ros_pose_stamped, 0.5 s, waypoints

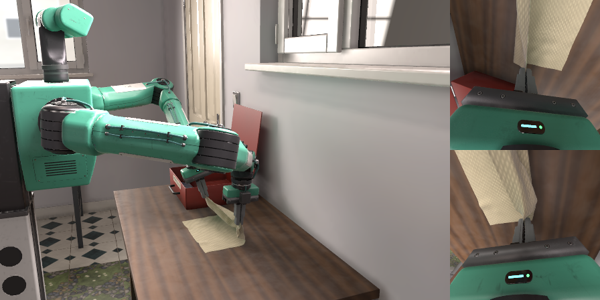R 579 -167 78, -6 3 -100, 100 4 -6, 3. L 530 66 101, 28 -3 -96, -96 -1 -28, 2. Base. Camera 130 -1332 618, 32 92 -23, 94 -33 -2
right_pose: {position: {x: 0.5794, y: -0.1669, z: 0.0782}, orientation: {x: -0.691, y: -0.722, z: 0.012, w: 0.032}}
right_gripper: {position: 0.0026}
left_pose: {position: {x: 0.5302, y: 0.0660, z: 0.1009}, orientation: {x: -0.702, y: 0.698, z: -0.111, w: 0.087}}
left_gripper: {position: 0.0018}
base: {forward: 0.0000, left: 0.0000, turn_left: 0.000}

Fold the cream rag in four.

right_pose: {position: {x: 0.5262, y: -0.1744, z: 0.0550}, orientation: {x: -0.684, y: -0.730, z: -0.004, w: 0.006}}
right_gripper: {position: 0.0000}
left_pose: {position: {x: 0.4748, y: 0.0622, z: 0.0625}, orientation: {x: -0.684, y: 0.682, z: -0.184, w: 0.181}}
left_gripper: {position: 0.0001}
base: {forward: -0.0002, left: 0.0002, turn_left: 0.000}
